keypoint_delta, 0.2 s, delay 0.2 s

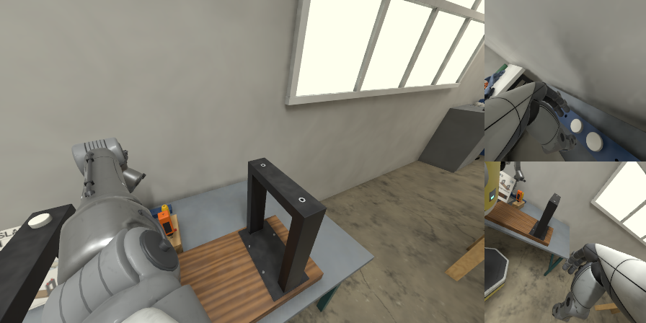R 524 251 -211, 0 100 0, -15 0 99, 68, tips 12 8 134, 24 93 135, 7 93 135, -12 94 131. L -621 647 618, 1 100 -4, 100 -1 -1, 45, tips 14 -20 134, 25 -81 136, 7 -81 135, -11 -43 71. Base. Head 45 30. Camera 1415, 0 50 87, 100 0 0

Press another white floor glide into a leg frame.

R500500500500500505501500496t500501500i500499500m500500500r500500500 L480503493503501501494500499t500500500i501500500m500500500r500500500 B500500500
